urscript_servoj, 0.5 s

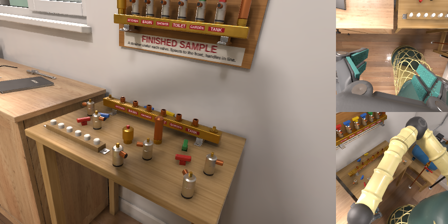R joints 114 -15 97 110 112 82 -55, 271 356 1032, 0 0 -100, 0 -100 0, 112. Torso joints 558. Camera 283 -379 1131, 68 61 -40, 70 -71 9
servoj([1.9937, -0.2572, 1.6947, 1.9275, 1.9593, 1.4396, -0.9577])
rq_move(0)
set_torso([0.558])

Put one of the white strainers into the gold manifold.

servoj([1.9007, -0.1421, 1.5371, 1.9545, 1.7785, 1.4025, -1.2300])
rq_move(91)
